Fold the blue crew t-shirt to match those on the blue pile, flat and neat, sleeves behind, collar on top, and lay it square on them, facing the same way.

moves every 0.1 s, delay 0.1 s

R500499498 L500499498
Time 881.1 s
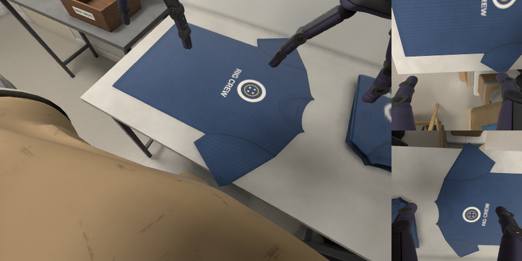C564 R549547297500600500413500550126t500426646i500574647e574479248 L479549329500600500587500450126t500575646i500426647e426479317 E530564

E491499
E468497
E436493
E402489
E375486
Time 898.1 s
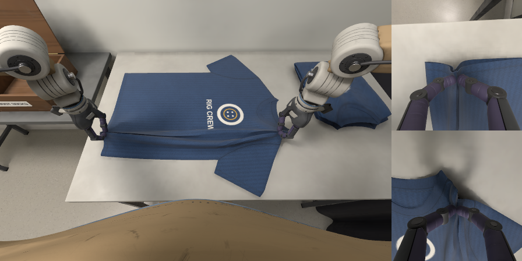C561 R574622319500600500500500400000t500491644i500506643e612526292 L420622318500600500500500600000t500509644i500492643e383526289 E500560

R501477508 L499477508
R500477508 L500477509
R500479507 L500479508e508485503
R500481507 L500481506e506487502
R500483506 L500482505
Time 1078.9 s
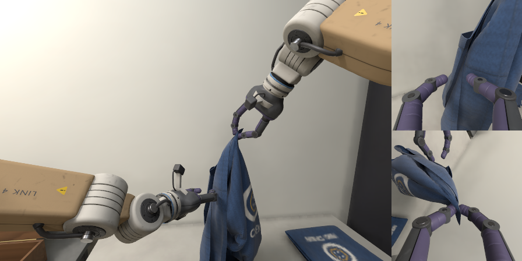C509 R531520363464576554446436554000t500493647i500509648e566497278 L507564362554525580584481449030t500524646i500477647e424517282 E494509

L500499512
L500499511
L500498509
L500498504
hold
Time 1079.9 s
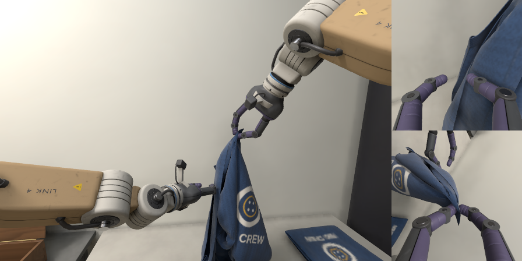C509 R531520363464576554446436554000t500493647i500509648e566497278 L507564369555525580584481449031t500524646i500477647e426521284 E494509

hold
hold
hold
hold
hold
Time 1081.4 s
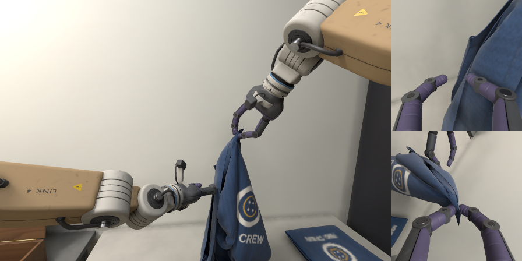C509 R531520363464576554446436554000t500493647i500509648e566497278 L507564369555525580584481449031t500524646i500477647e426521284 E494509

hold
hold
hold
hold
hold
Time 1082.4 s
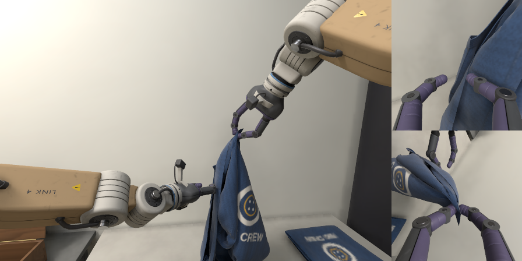C509 R531520363463576553444436553000t500493647i500509648e566497278 L508564370557524578582479447031t500524646i500477647e424523285 E494509

R500499497500491500500 L500499504498510496500e491519507
R499499497500491500500 L500500504498510496500e495519507
R500499497500491501500 L501500504499511496500
R499499497500492501500 L501499505499511496500
R500499497500493500500 L501499504499509496500
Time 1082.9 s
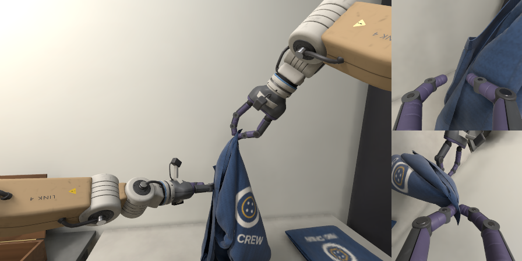C509 R531521363454576546436436542000t500493647i500509648e568498279 L509565373573522565568472432031t500524646i500477647e420531288 E494509

R499499497500494500500 L500499502499507497500
R499499497500496500500 L500499500499504498500
hold
R500499497
L499498498
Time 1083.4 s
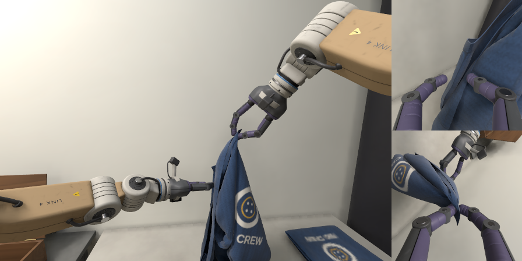C509 R531521362450576542432436537000t500493647i500509648e567499280 L509565374580520556560468426031t500524646i500477647e421537289 E494509

hold
hold
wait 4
L502498504t500497499i500505499
L505498510t500490497i500515495
L509498510t500496499i500506498
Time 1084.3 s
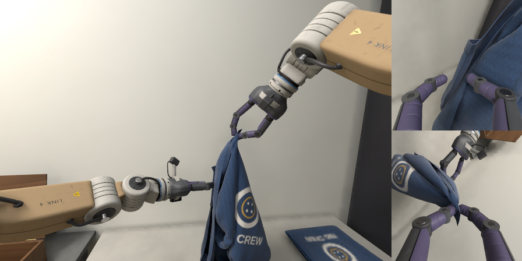C509 R531520362450576542433436537000t500493647i500509648e568499280 L510565375580520556560468426029t500523646i500478647e422537290 E494509

L510499508t500490497i500515495
L511498507t500504502i500493503
L511499505
L506498502
hold
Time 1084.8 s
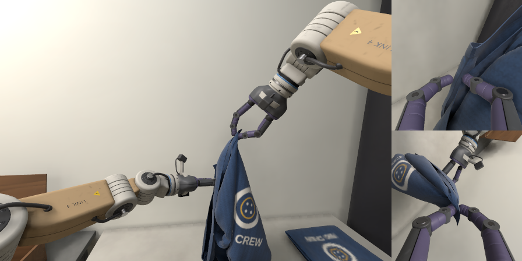C509 R531521362450576542433436537000t500493647i500509648e567499280 L515565381580520556559468426019t500519645i500484646e431542291 E494509

L499498498
hold
hold
hold
hold
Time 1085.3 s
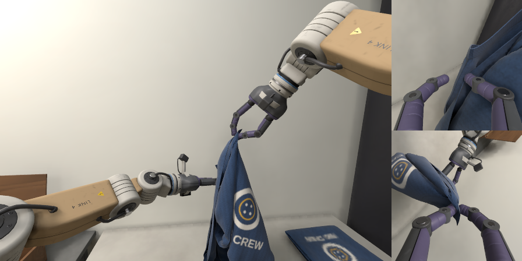C509 R531520362450576542433436537000t500493647i500509648e568499280 L516565381580520556560468426025t500521646i500480647e432542291 E494509

hold
L498498497
hold
hold
hold
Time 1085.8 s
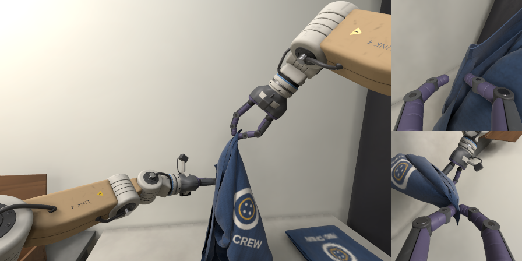C509 R531521362450576542433436537000t500493647i500509648e567499280 L516564381580520556560468426025t500521646i500480647e432542291 E494509

hold
hold
hold
hold
hold
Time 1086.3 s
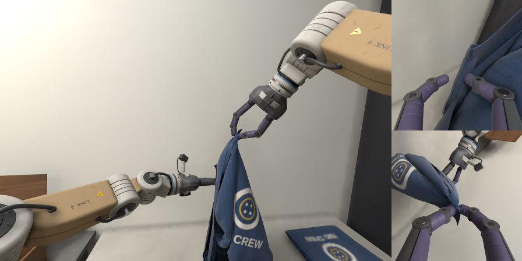C509 R531521362450576542433436537000t500493647i500509648e567499280 L516564381580520556560468426025t500521646i500480647e432542291 E494509

hold
hold
L499493498
L498487499
L497485499
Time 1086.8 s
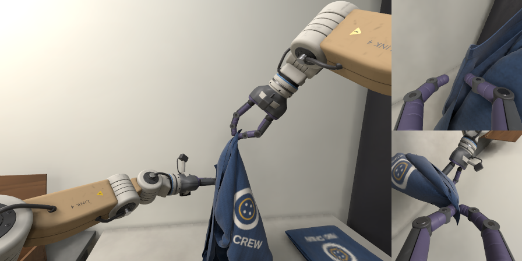C509 R531521362450576542433436537000t500493647i500509648e568499280 L516564381580520556560468426025t500521646i500480647e432542291 E494509

L497486499
L500488500
L504491501
L507492501
L507493500
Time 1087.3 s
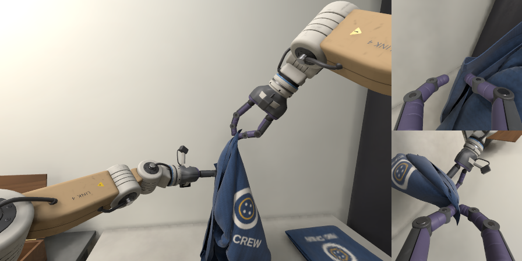C509 R531520362450576542433436537000t500493647i500509648e568499280 L516558382580520556560468426025t500521646i500480647e434540290 E494509

L503495499
hold
hold
hold
hold
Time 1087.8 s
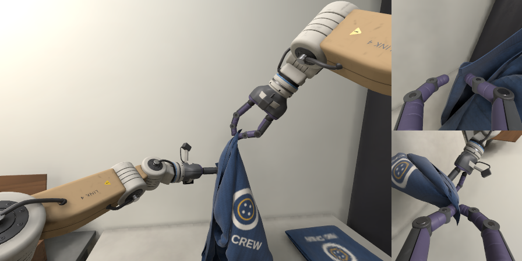C509 R531521362450576542433436537000t500493647i500509648e567499280 L518556383580520556560468426025t500521646i500480647e438541290 E494509

hold
hold
hold
hold
hold
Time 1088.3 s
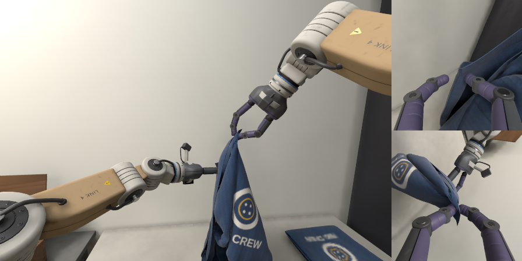C509 R531521362450576542433436537000t500493647i500509648e567499280 L518556383580520556560468426025t500521646i500480647e438541290 E494509

hold
hold
hold
hold
hold
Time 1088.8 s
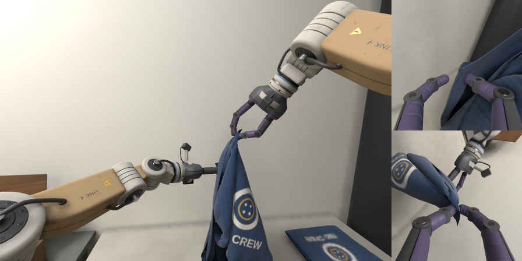C509 R531521362450576542433436537000t500493647i500509648e567499280 L518556383580520556560468426025t500521646i500480647e437541290 E494509

L499499497t500499500i500501500
L500500498t500495500i500505500
L502500498
L503500499t500495500i500505500
L502501499t500495500i500505500
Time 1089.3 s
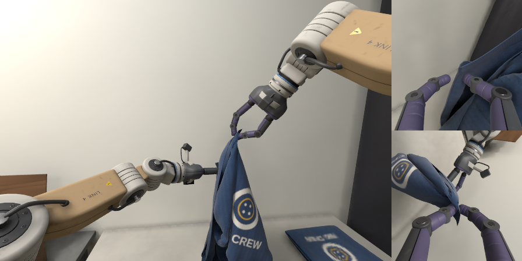C509 R531521362450576542433436537000t500493647i500509648e568499280 L519557384580520556560468426018t500517646i500483647e439542290 E494509

Lt500495500i500505500
Lt500495500i500505500
Lt500495500i500505500
Lt500495500i500506500
Lt500495500i500506500
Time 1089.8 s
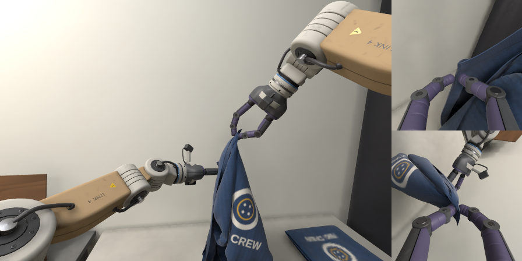C509 R531521362450576542433436537000t500493647i500509648e567499280 L520557384580520556560468426003t500510646i500490647e441543290 E494509

Lt500495500i500506500
Lt500493499i500508499
L498498495t500492496i500512495
Lt500479489i500530483
Lt500468480i500543468
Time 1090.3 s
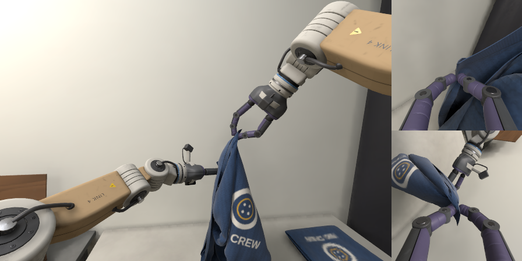C509 R531521362450576542433436537000t500493647i500509648e567499280 L519557384580520556560468426000t500508648i500492649e440543290 E494509

Lt500465477i500547463
L499499497
hold
hold
hold
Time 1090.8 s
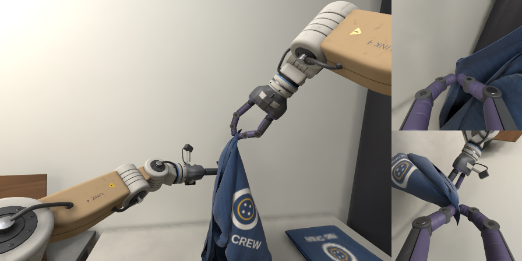C509 R531521362450576542433436537000t500493647i500509648e567499280 L519557384580520556560468426000t500508648i500493648e440543290 E494509

hold
hold
hold
hold
hold
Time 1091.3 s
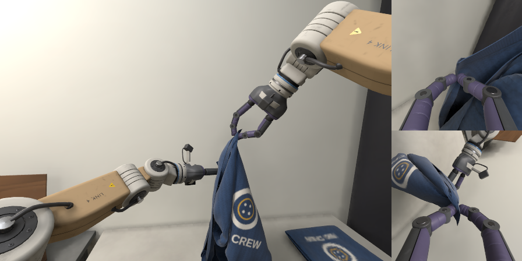C509 R531521362450576542433436537000t500493647i500509648e567499280 L519557384580520556560468426000t500508648i500493648e440543290 E494509

hold
hold
hold
hold
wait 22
L493496493
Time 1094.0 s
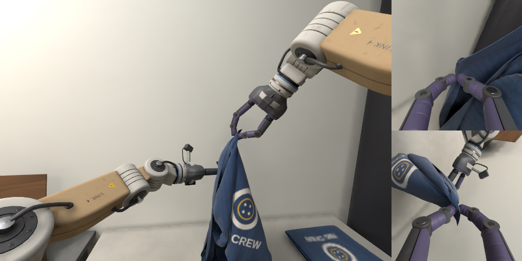C509 R531521362450576542433436537000t500493647i500509648e567499280 L519557384580520556560468426000t500508648i500493648e440543290 E494509

L488493490
L484490488
L483490487
L482489486
L481488486
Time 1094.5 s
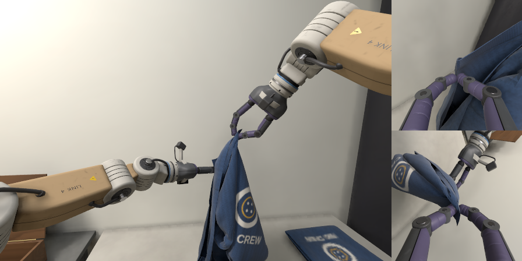C509 R531520362450576542433436537000t500493647i500509648e568499280 L513554380580520557560468427000t500508648i500493648e430536290 E494509

L481483486
L481480485
L483479485
L484480486
L487482488
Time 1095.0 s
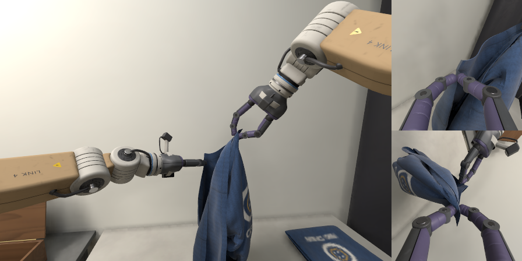C509 R531520362450576542433436537000t500493647i500509648e568499280 L505546374580520557560468427000t500508648i500493648e417526285 E494509

L489485490
L493490494
hold
hold
hold
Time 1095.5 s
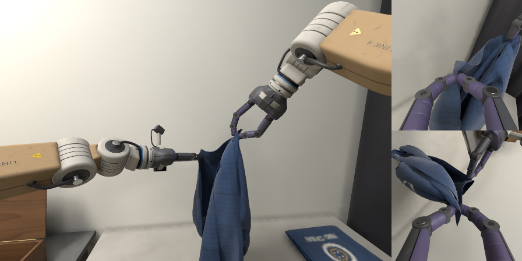C509 R531521363450576542433436537000t500493647i500509648e568499280 L500541370580520556560468426000t500508648i500493648e412522282 E494509

hold
hold
hold
L501499499
hold
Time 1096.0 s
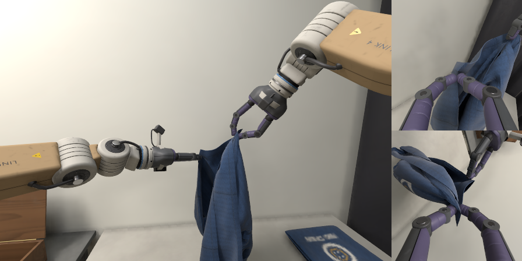C509 R531520362450576542433436537000t500493647i500509648e568499280 L500541370580520556560468426000t500508648i500493648e412522282 E494509

hold
hold
hold
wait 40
R499503497 L498492497501499500500
R497508495 L497485496502498501500
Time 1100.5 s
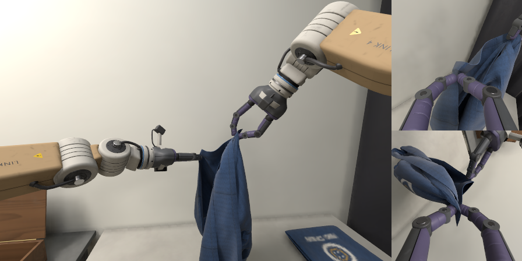C509 R531521362450576542433436537000t500493647i500509648e568499280 L500541371580520556560468426000t500508648i500493648e413522283 E494509

R496511494 L497481494503497502500
R497512493 L497479493503496502500
R496514493 L496477493504496502500
R496514493 L496476493504496502500
R495515493 L496475493504495502500
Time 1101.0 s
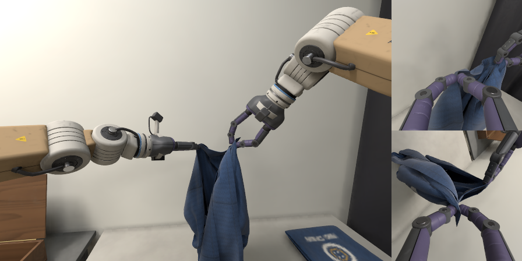C509 R529527361450576542433436537000t500493647i500509648e574500281 L498531369576519562565474429000t500508648i500493648e411515279 E494509

R495514493 L496476493503495501500
R496514493 L496476493503496501500e504486490
R496512493 L496478493503496502500
R496510494 L497480494503496502500
R496508495 L498483495503497501500
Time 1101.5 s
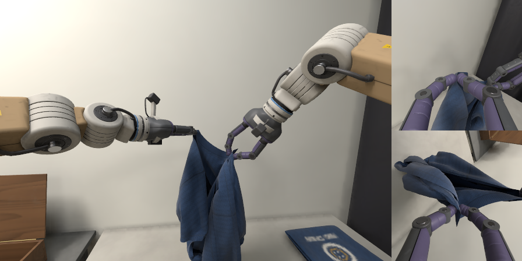C509 R526535358450576542433436537000t500493647i500509648e584503282 L496519366570517569571480433000t500508648i500493648e412507272 E494509

R497505496 L498490496
hold
L499498498
hold
hold
hold
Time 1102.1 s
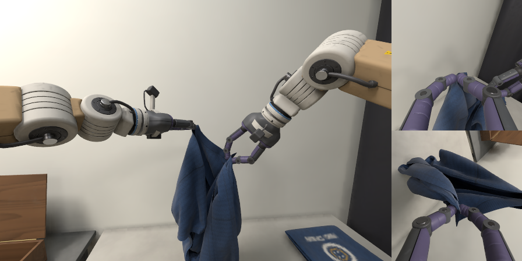C509 R526537358450576542433436537000t500493647i500509648e586504283 L496516365569516571573482434000t500508648i500493648e412505270 E494509

hold
R500499498t500532479i500455466
Rt500517489i500471481
Rt500488498i500505496
Rt500474500i500527499
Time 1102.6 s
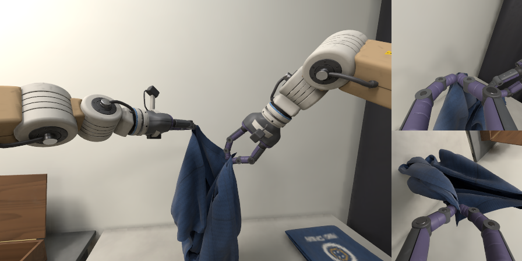C509 R526537358450576542433436537000t500492646i500508647e586504283 L496516365569516571573482434000t500508648i500493648e412505270 E494509

Rt500468500i500533500
Rt500478500i500526501
Rt500491500i500511500
Rt500499500i500502500
hold
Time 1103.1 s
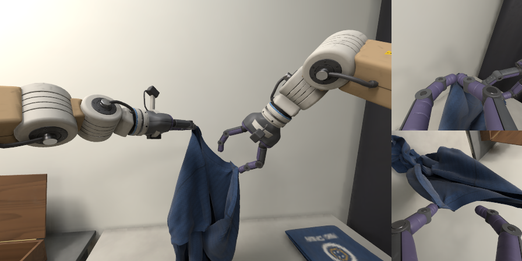C509 R526537358450576542433436537061t500460646i500538646e586504283 L496516365569516571573482434000t500508648i500493648e412505270 E494509

hold
hold
hold
hold
hold
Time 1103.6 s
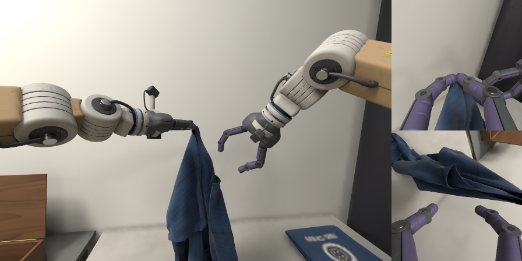C509 R526537358450576542433436537061t500461646i500538647e586504283 L496516365569516571573482434000t500508648i500493648e412505270 E494509

R506499497500499500500 L500494498501499500500
R512498496500498500500 L501490497
R517498496500497500500 L502487496502499500500
R519498495500496500500 L501487495502499500500
R520497495500495500500 L501485496503499500500
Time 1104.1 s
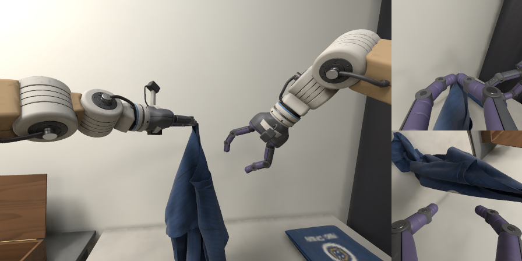C509 R531537357449576540432436535061t500461646i500538647e589505282 L496512365568515572574483434000t500508648i500493648e413503269 E494509

R520497495500495500500 L501485496503498501500
R521498495500495500500 L501484496
R522499494500495499500 L501483495502498500500
R522502493501494497500 L501480494503498500500
R520507491501493495500 L501479494504498500500
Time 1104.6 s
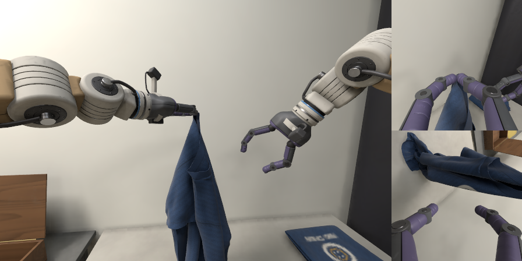C509 R543536355446576535428436528061t500461646i500538647e594505280 L497504363565513575576486436000t500508648i500493648e415500267 E494509

R517513489502491492500 L502477494504498500500
R515517488502490490500 L502476494504498501500
R515519487502489490500 L502475493504498501500
R515519487502489490500 L502475493504497500500
R516520487503489489500 L502475493504497500500
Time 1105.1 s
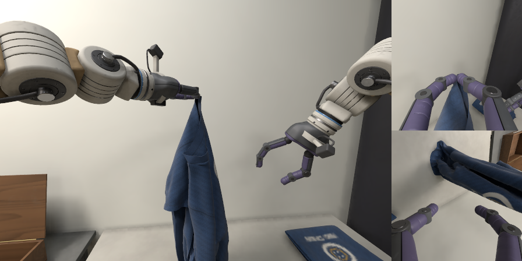C509 R552545350452583529416447512061t500461646i500538647e599505277 L499493361563508578578492438000t500508648i500493648e418497263 E494509

R515519487503489489500 L501475494504497500500
R514518487502490490500 L501476493504498501500
R514518488502490490500 L501475494504498501500
R514517489502491490500 L501477494504498500500
R513517489502491491500 L502478494504497500500
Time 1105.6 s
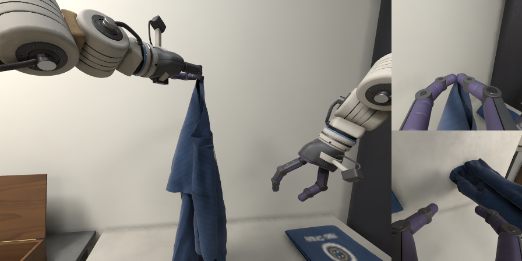C509 R560555344461589526408462494061t500461646i500538647e605506275 L500481359559504580581496441000t500508648i500493648e423493260 E494509

R513516488502491491500 L501479494504497500500
R512514489502491492500 L501480494503498500500
R511513490502492492500 L500481495503498500500
R509512491502493493500 L500482495503498500500
R509511492502493493500 L501483495503499500500
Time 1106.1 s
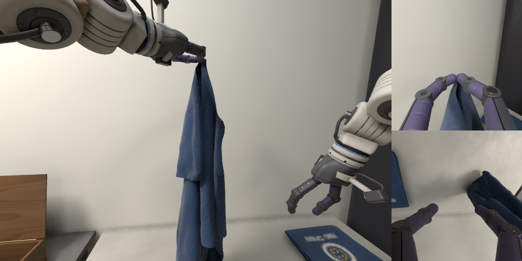C509 R568564339472593524405478476061t500461646i500538647e609508272 L501470357556499583583500444000t500508648i500493648e427491257 E494509

R508510493501494494500 L500485495502499500500
R504505494
R500501497500499498500 L499496498501499500500
hold
R499498499500500500500
